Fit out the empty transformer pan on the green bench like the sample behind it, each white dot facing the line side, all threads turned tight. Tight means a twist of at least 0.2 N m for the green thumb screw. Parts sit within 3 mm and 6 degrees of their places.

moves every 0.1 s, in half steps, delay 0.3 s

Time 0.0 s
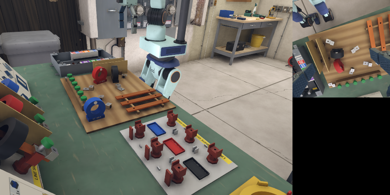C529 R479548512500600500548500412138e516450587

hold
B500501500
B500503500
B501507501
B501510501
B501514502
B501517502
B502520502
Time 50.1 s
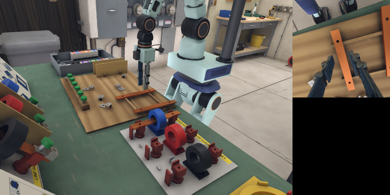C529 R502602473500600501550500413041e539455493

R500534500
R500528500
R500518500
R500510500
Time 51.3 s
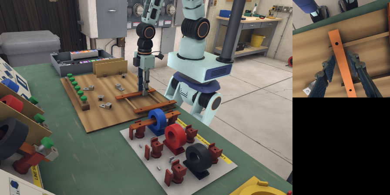C529 R502610473500600500550500413033e531459488

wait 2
R500482500
R501460497
R506436491
R516424478
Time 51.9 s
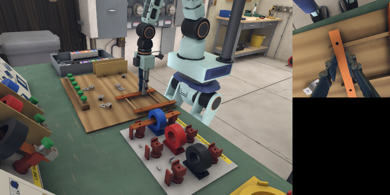C529 R502610473500600500550500413024e531458488

R537438450
R556462424
R571478411
R579480409499500498500
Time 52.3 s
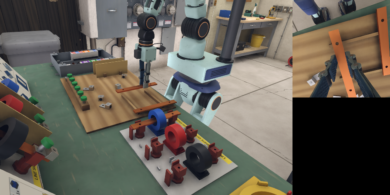C529 R504598471500600500550500413024e543453494

R585482410499498498500
R586482412
R585482410
R586482412
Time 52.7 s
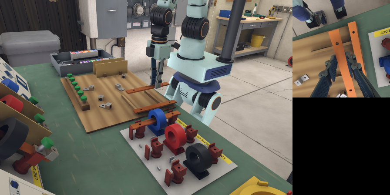C529 R518592453500600501550501413024e552452494

R585482410
R586482409498498497500
R586482412
R584486413
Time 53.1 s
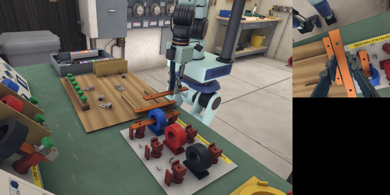C529 R536588434500600502550502414024e555452489

R579506419499500498500
R568528428
R544550450
R525560472
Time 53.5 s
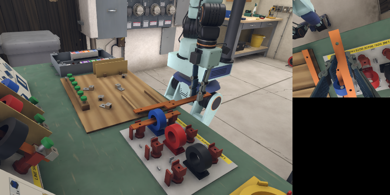C529 R555585415501600502551501414024e557455479

R510550489
R501532497
R499516503
R498508501
